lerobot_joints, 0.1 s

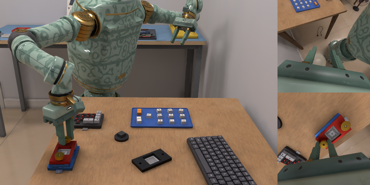R joints 76 90 -63 77 -121 103 -47, 433 -645 47, 0 0 -100, 4 -100 0, 25. L joints 76 62 -41 134 -96 94 -56, 398 147 177, -7 -65 -76, -99 10 0, 47. Torso joints 159. Base. Camera 1041 -1162 531, -51 76 -40, 83 55 0
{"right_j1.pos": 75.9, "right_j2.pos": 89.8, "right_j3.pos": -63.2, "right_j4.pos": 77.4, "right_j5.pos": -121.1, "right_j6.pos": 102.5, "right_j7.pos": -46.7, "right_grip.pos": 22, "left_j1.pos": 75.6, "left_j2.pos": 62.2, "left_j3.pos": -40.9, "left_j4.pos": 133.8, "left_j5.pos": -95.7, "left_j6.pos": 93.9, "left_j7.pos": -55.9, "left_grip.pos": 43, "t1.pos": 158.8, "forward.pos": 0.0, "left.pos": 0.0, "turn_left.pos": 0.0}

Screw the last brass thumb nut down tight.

{"right_j1.pos": 74.9, "right_j2.pos": 89.5, "right_j3.pos": -62.0, "right_j4.pos": 77.0, "right_j5.pos": -121.4, "right_j6.pos": 102.7, "right_j7.pos": -20.0, "right_grip.pos": 15, "left_j1.pos": 75.6, "left_j2.pos": 62.1, "left_j3.pos": -41.0, "left_j4.pos": 133.7, "left_j5.pos": -95.8, "left_j6.pos": 93.9, "left_j7.pos": -55.9, "left_grip.pos": 43, "t1.pos": 158.9, "forward.pos": 0.0, "left.pos": 0.0, "turn_left.pos": 0.0}
